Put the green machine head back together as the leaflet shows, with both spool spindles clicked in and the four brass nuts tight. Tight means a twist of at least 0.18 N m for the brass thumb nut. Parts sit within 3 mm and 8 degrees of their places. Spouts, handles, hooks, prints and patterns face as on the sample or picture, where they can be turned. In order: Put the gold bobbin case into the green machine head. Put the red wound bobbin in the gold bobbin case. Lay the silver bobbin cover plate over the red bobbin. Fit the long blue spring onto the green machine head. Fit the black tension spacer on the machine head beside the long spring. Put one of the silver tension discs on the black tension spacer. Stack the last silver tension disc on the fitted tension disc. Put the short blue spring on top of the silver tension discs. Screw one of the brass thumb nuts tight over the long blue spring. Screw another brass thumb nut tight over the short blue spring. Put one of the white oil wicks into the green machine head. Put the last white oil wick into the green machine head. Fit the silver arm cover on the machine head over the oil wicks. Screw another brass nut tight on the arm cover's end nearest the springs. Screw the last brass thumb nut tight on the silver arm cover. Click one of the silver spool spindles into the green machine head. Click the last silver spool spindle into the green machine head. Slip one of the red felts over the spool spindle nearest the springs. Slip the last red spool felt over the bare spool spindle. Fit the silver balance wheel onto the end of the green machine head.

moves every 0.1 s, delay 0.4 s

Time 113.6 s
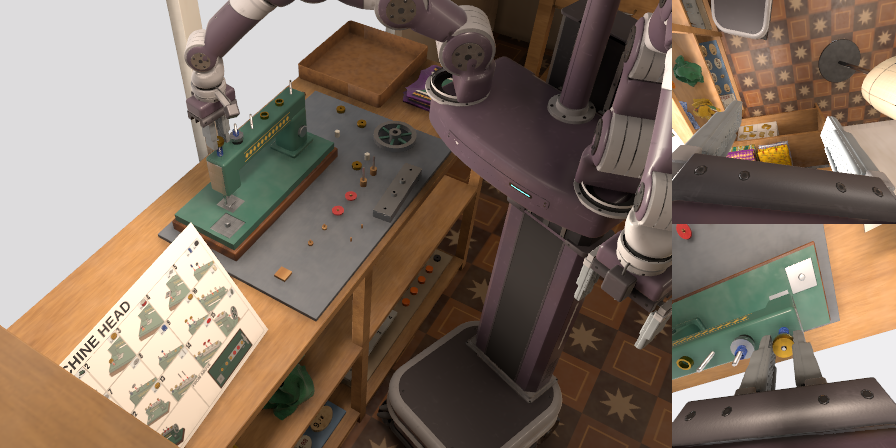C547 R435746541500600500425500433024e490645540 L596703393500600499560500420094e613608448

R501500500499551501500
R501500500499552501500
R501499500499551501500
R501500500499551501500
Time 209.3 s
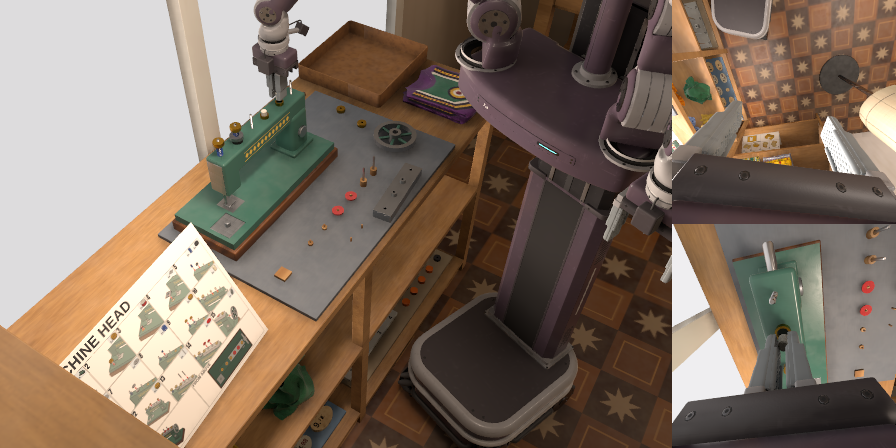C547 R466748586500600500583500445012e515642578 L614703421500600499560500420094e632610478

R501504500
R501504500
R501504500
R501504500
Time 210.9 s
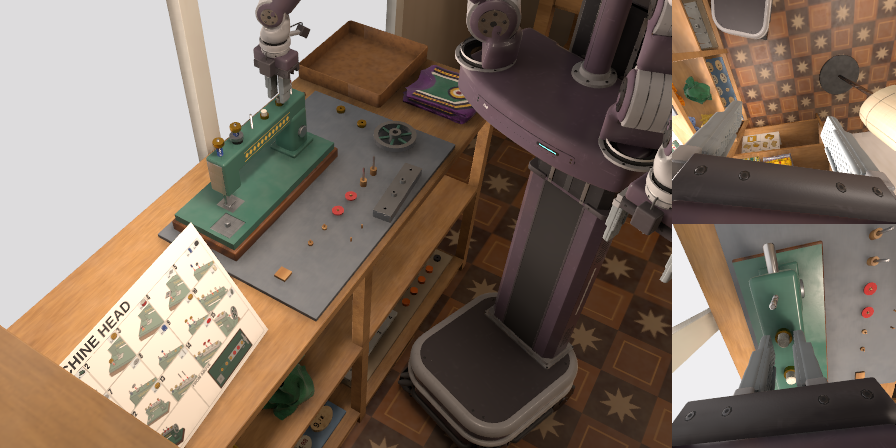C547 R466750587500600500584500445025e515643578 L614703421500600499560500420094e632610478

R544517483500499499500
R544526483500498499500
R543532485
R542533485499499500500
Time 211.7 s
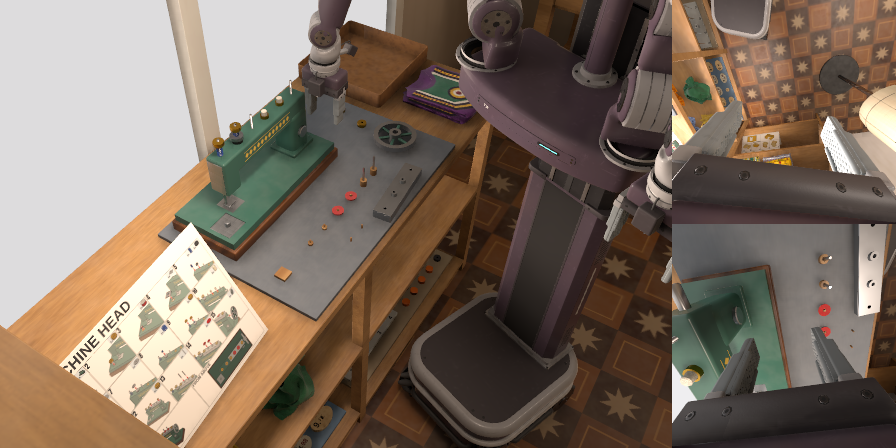C547 R496757575500600501585501448063e524635572 L615703421500600499560500420094e632610478

R541533486500499500500
R541533486500498500500
R540532486
R535527488499499500500
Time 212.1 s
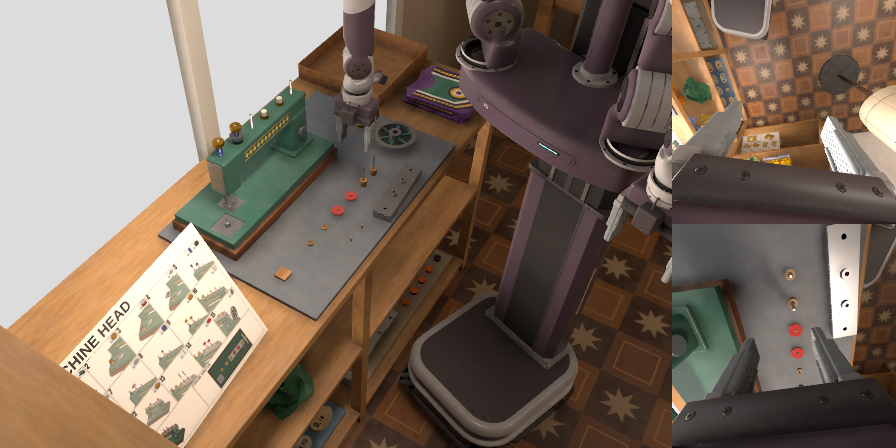C547 R514772568500600500586500449063e520644569 L615703421500600499560500420094e632610478

R528521490499499500500
R519514493
R511509496
R506504499
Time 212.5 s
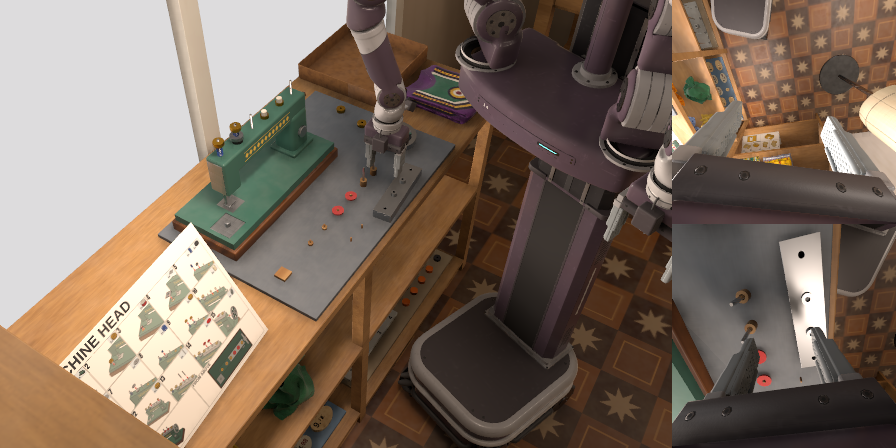C547 R531787562500600501587500451063e516660561 L614703421500600499560500420094e632610478

hold
hold
hold
hold
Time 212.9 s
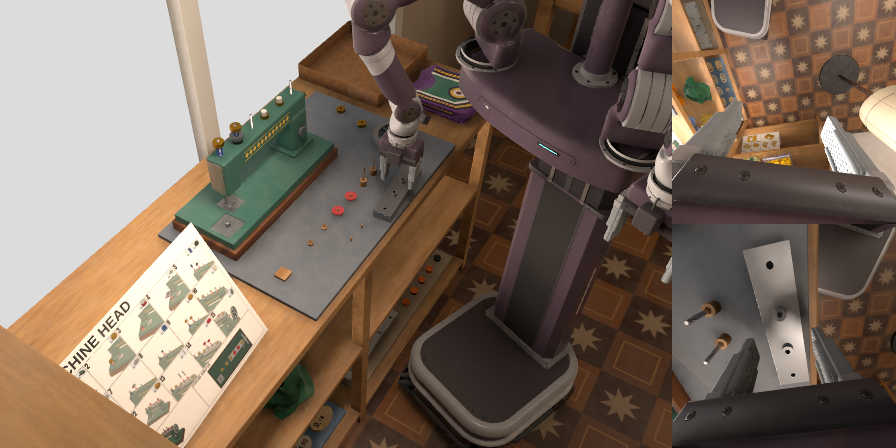C547 R538793559500600500588500452063e516669556 L615703421500600499560500420094e632610478

hold
R499500500
hold
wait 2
R501503501500499500500
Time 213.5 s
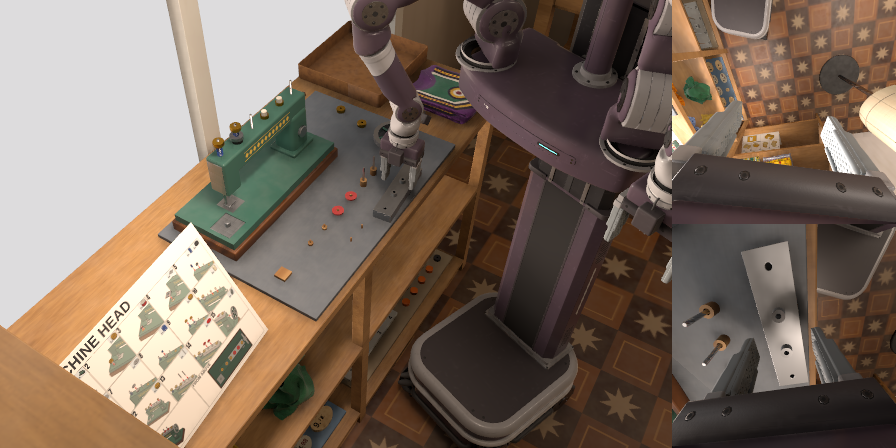C547 R539793559500600500588500452063e516670556 L615703421500600500560500420094e632610478

R501508502
R501513502
R501516501
R501516501
R501514501
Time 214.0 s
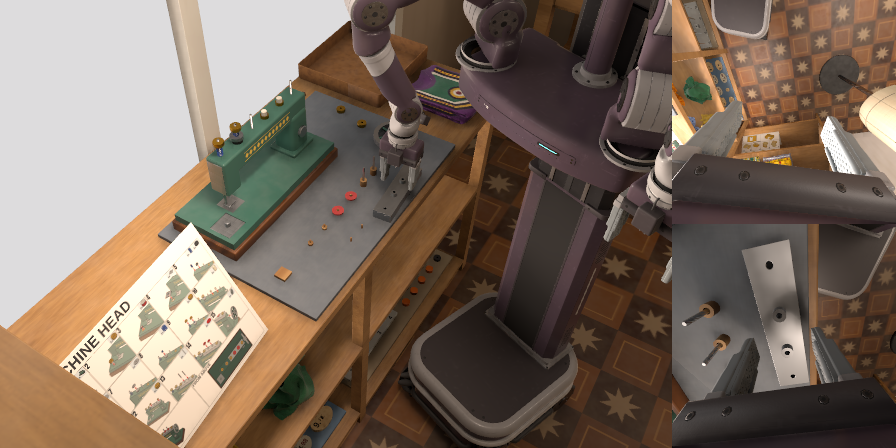C547 R538793559500600500588500452063e516670556 L615703421500600499560500420094e632610478

R501511500
R500508500
hold
hold
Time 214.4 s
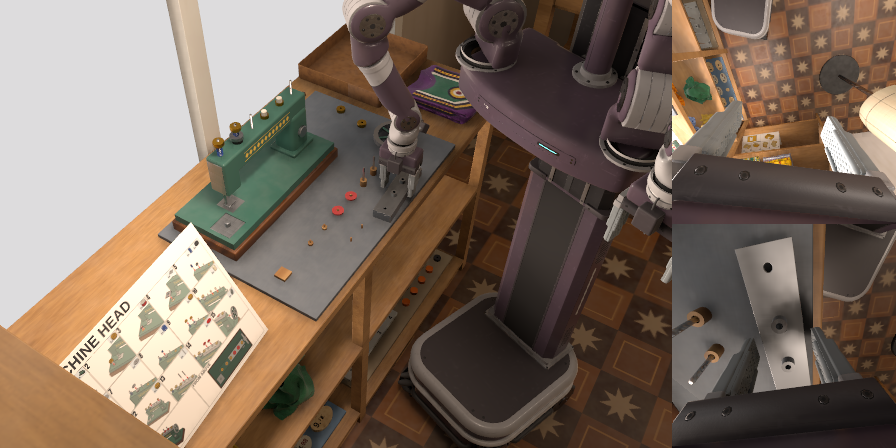C547 R539801560500600500588500452063e515678556 L615703421500600499560500420094e632610478

R501500500500500500460
R501500500500500500460
R501499501500500500460
R501499501500500500490
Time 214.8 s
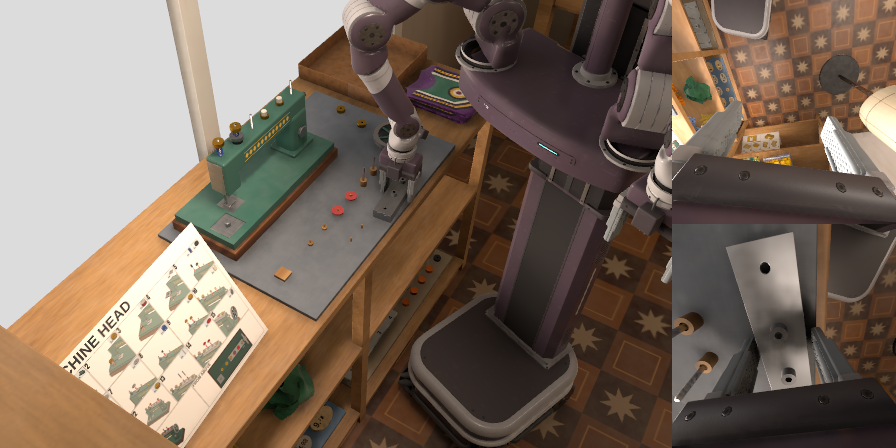C547 R538805560500600500588500452063e515681556 L615703421500600500560500420094e632610478

R501499500500500500490
R501499500500500500490
hold
hold
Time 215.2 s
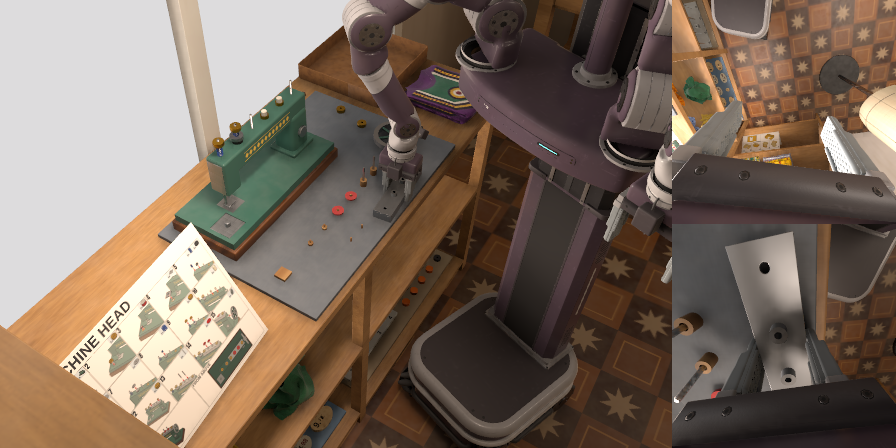C547 R539805560500600500588500452048e515682556 L615703421500600500560500420094e632610478

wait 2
R500495501
R499489501
R494482502
R488476503
R478470506500501500500
R470467508
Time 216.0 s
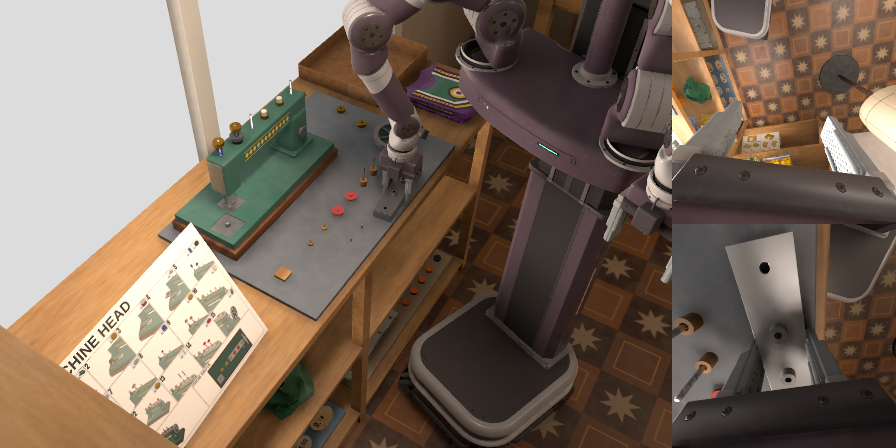C547 R539804560500600500588500452048e515681556 L614703421500600499560500420094e632610478

R465466510500501500500
R463465510500501500500
R462464510501502500500
R462463510
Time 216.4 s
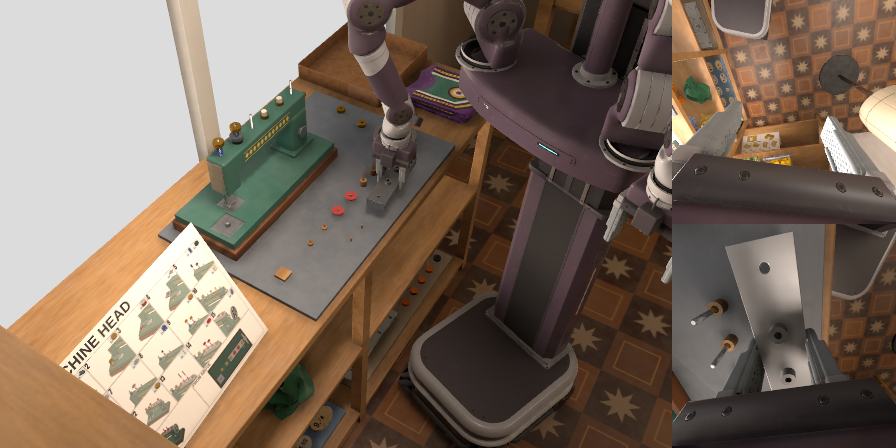C547 R533794561500600500588500452048e515669560 L615703421500600500560500420094e632610478

R462463509500501500500e501468509 Le500501500
R462464509500501500500
R462465510500502500500
R462464510
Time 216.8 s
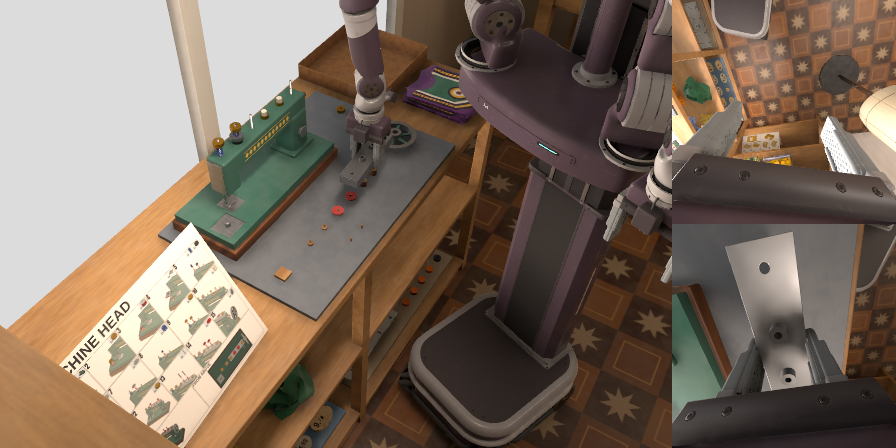C547 R517779566500600500587500450048e517651566 L614703421500600500560500420094e632610478

R463463510500501501500
R463463510501501501500
R462464510501502500500
R461467511500502500500
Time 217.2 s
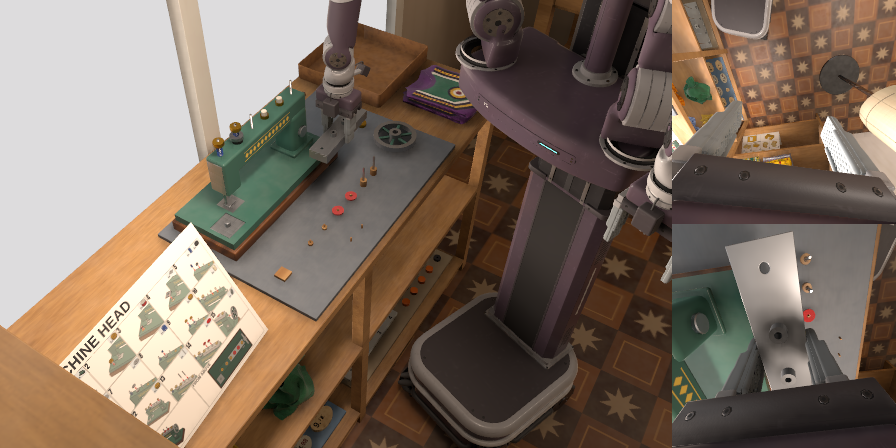C547 R502765569501600500586499449048e519638569 L614703421500600500560500420094e632610478

R460476512
R460484513500501501500
R468494511
R477503508500501501500
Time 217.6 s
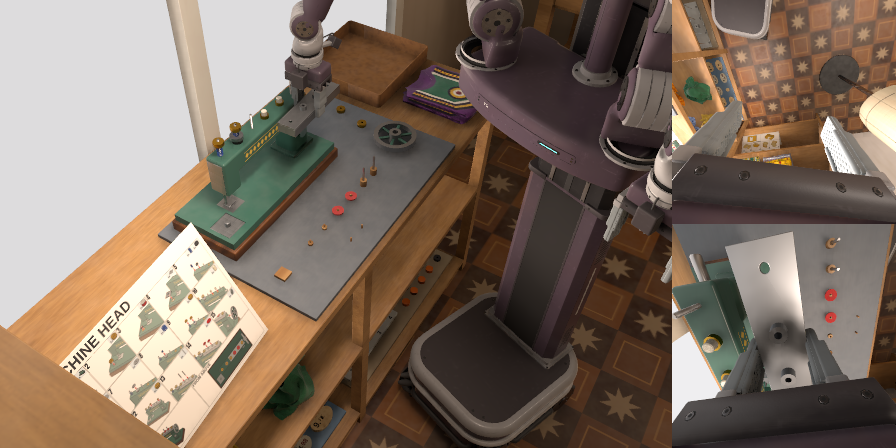C547 R485749574500600500585500447048e521632571 L614703421500600499560500420094e632610478

R487510505
R495514502
R500513500
R502509500
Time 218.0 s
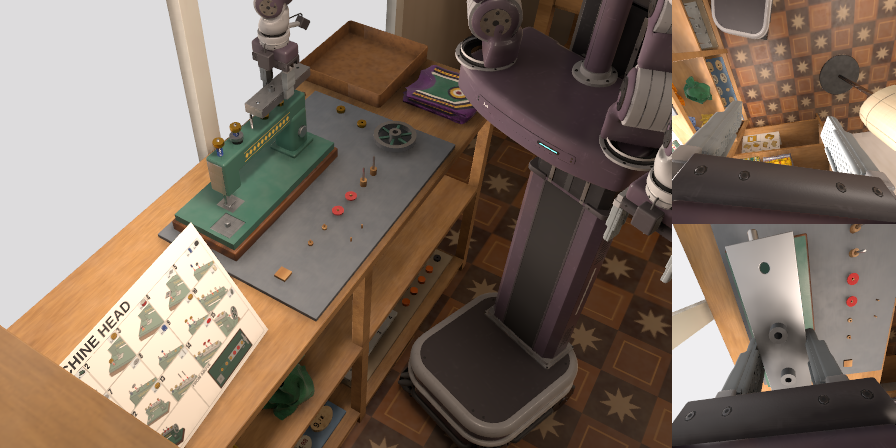C547 R466740580501600500584499446048e516636574 L614703421500600499560500420094e632610478

R502504500
hold
hold
hold
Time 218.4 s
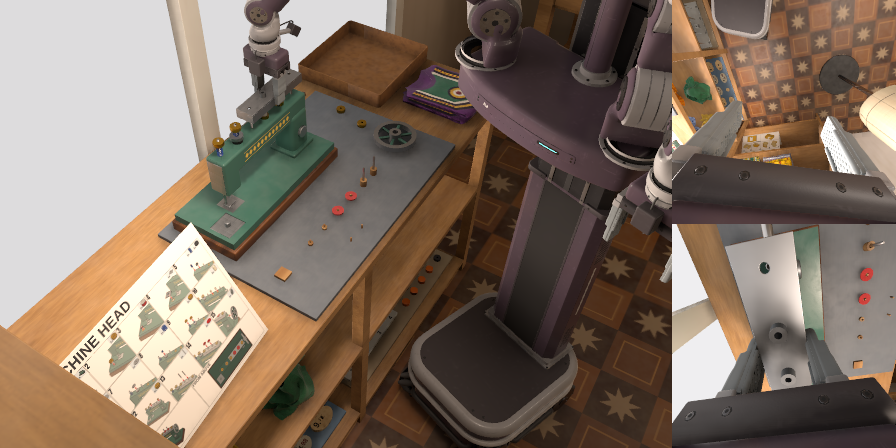C547 R461746581501600500584499445048e513642575 L614703421500600499560500420094e632610478

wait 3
R503498500
hold
R502497500
hold
hold
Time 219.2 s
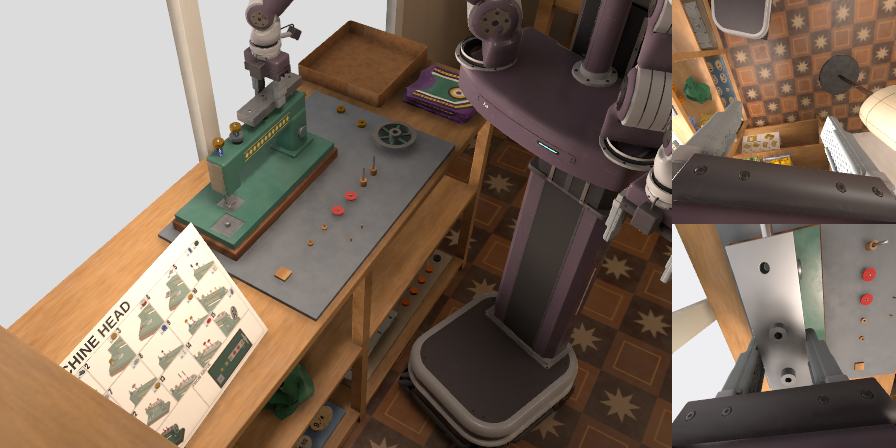C547 R462748581500600500584500445048e512643575 L614703421500600499560500420094e632610478

hold
R502499500
R502500500
R502501500
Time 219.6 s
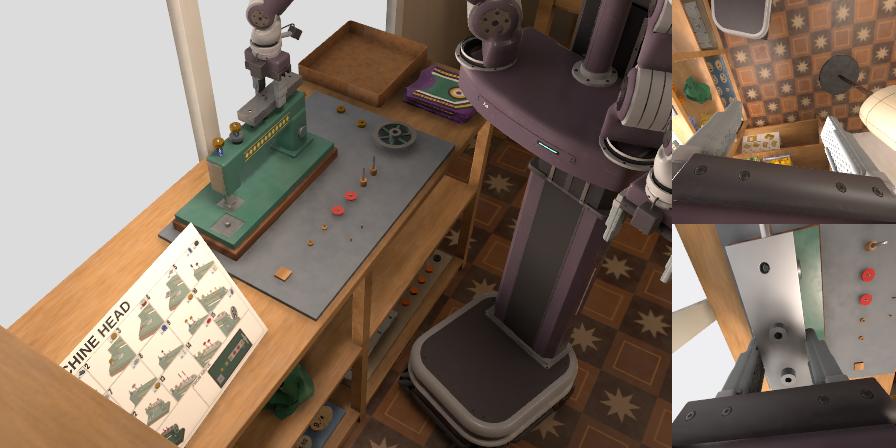C547 R462747581500600500584500445048e512642575 L614703421500600499560500420094e632610478

R502502500
R502502500
R501503500
R501504500
R502504500
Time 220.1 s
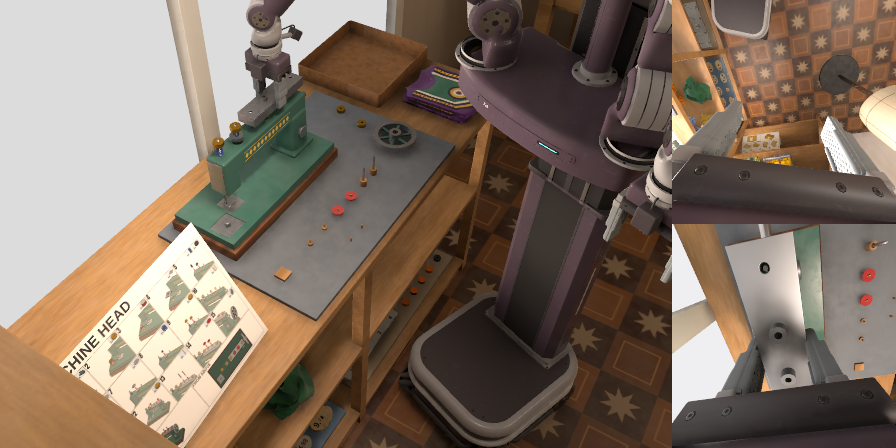C547 R462748581500600500584500445048e512643575 L614703421500600499560500420094e632610478

R502503500
R501503500
R501503500
R501503500
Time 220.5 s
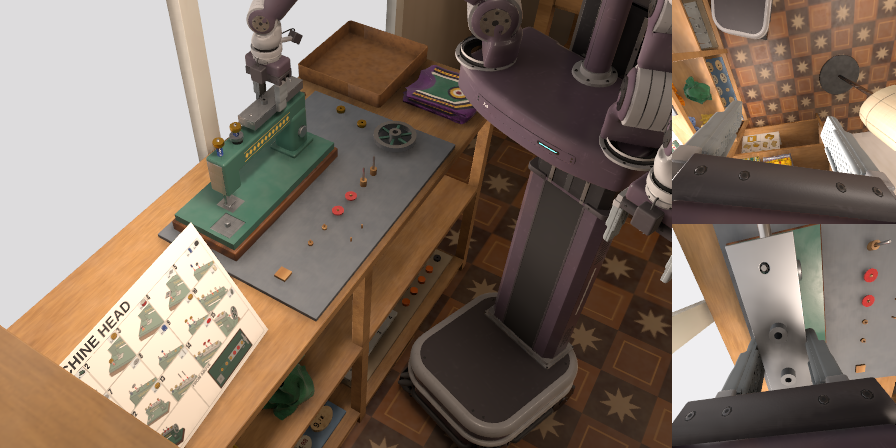C547 R462750581500600500584500445048e511644575 L614703421500600499560500420094e632610478

R502503500
R502502500
hold
R502499500501500500500
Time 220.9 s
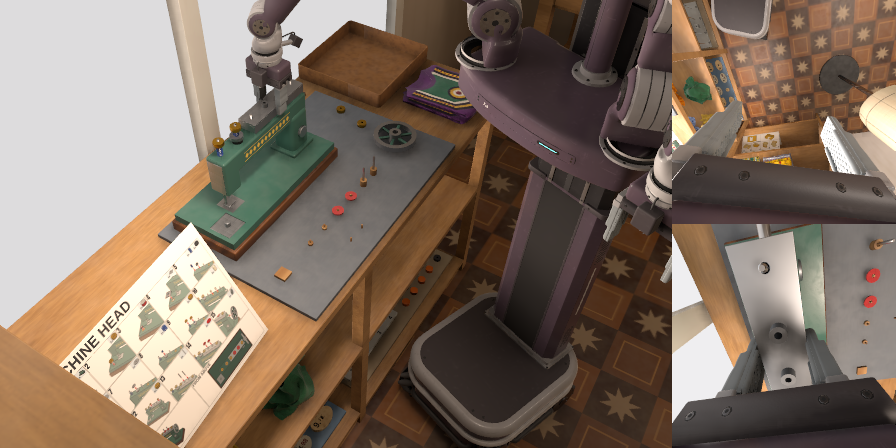C547 R462753581500600500584500445048e511646575 L614703421500600499560500420094e632610478

hold
hold
R501500500501500500512
hold
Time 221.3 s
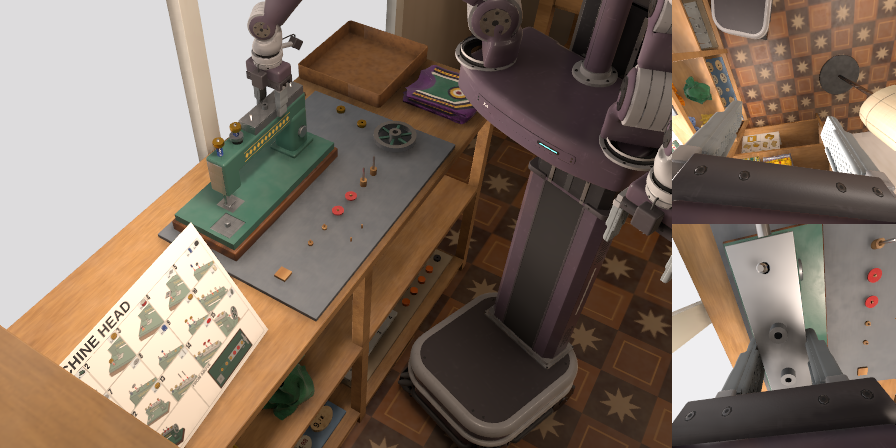C547 R462754581500600499584500445048e510646575 L614703421500600499560500420094e632610478

hold
hold
R502498501
R502494501
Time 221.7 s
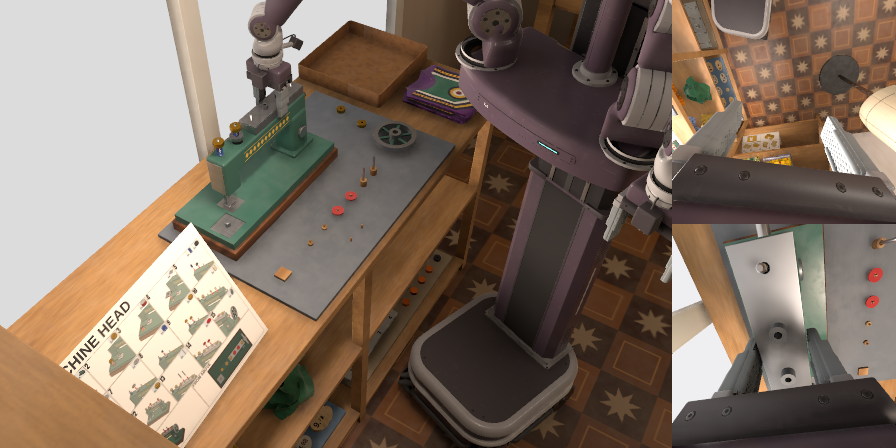C547 R462754581500600500583500445060e510646575 L614703421500600499560500420094e632610478

R502489500
R502481500
R503473502
R508473506
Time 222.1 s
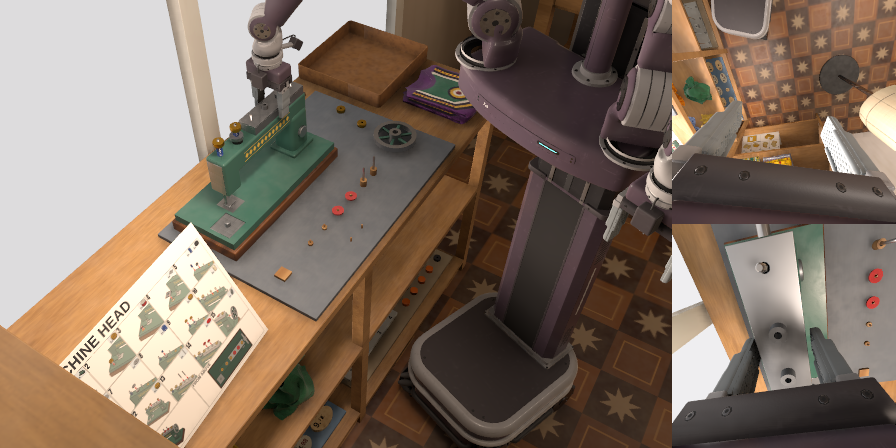C547 R462754581500600501583500445060e510646575 L614703421500600499560500420094e632610478

R515478511
R524486519
R531493527
R537498531
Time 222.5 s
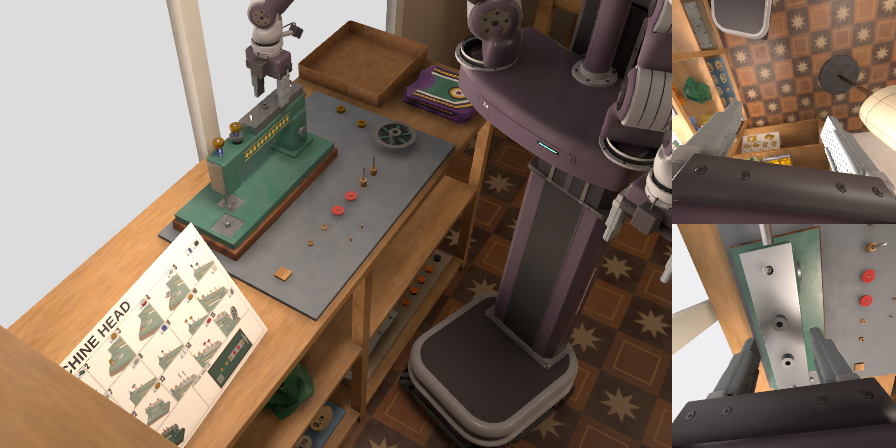C547 R463745582499600501584501445060e513641575 L614703421500600499560500420094e632610478

R539502533500500499480
R539509533
R538516531
R534524529
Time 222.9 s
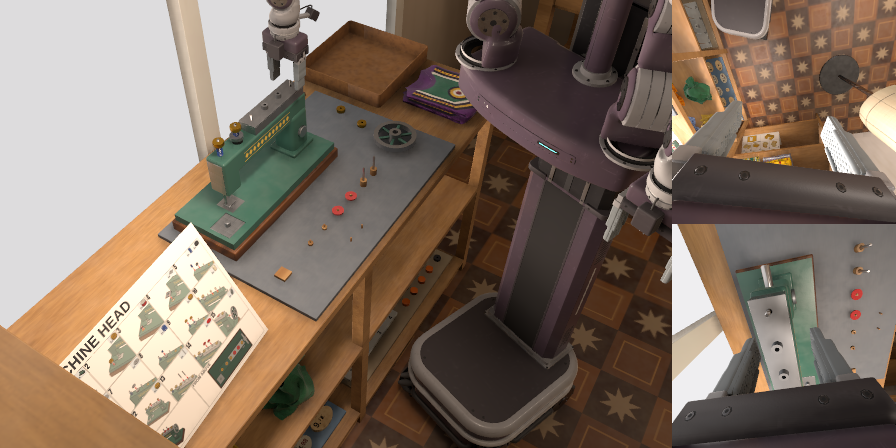C547 R474740591499600500584501445060e520633579 L614703421500600500560500420094e632610478

R531532526
R527538523
R524541521
R522542520
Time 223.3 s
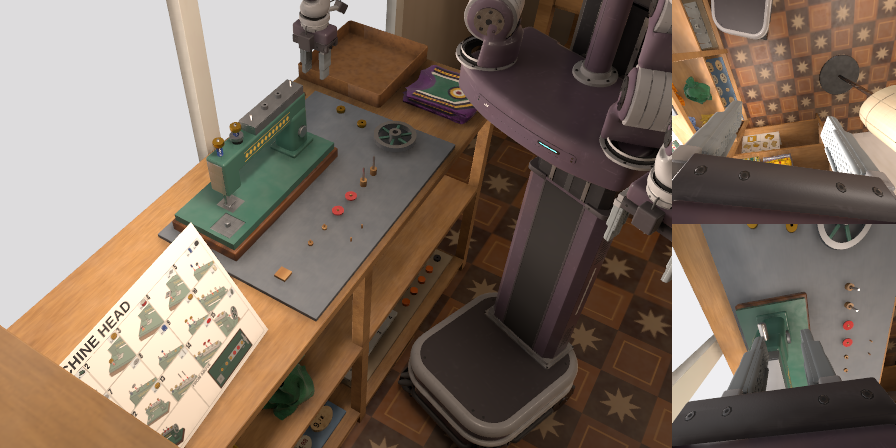C547 R490745604500600500584500445040e526630588 L615703421500600500560500420094e632610478

R522543519
R523543519
R523542519
R522541519
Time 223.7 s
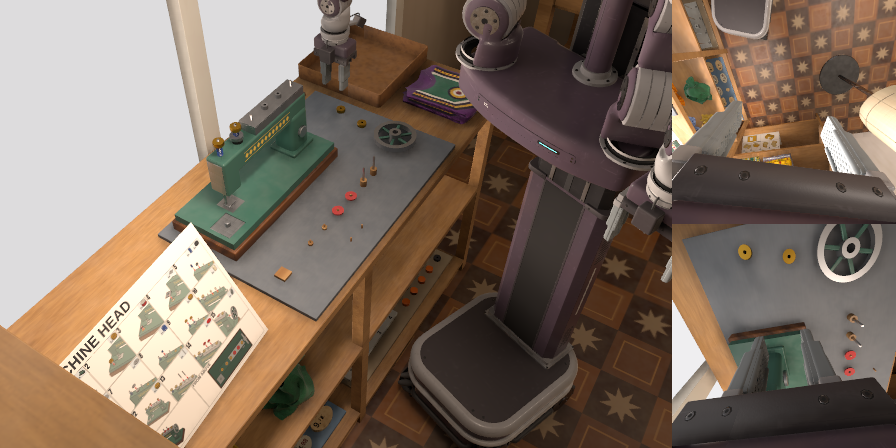C547 R501762614500600500584500445040e526639598 L615703421500600500560500420094e632610478

R521539518e502535525 Le500501500
R518534515e504530522
R514527512e505526516
R510518508
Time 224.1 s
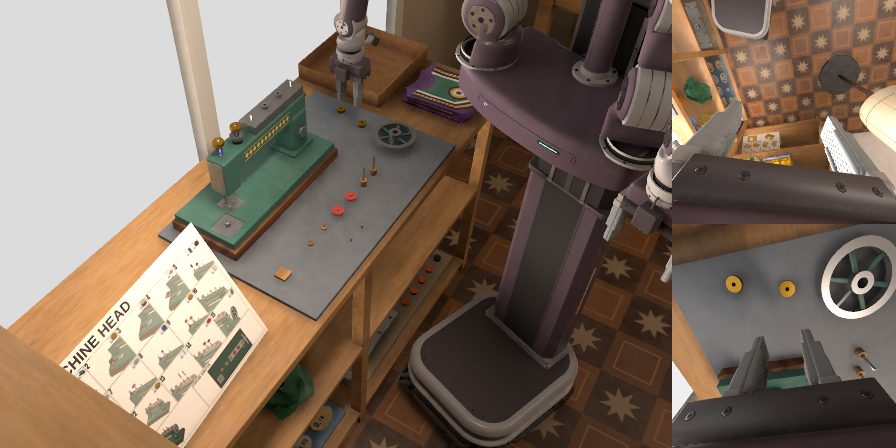C547 R511781622500600500584500445040e525654609 L614703421500600500560500420094e632610478

R507510505
R504504502
hold
hold
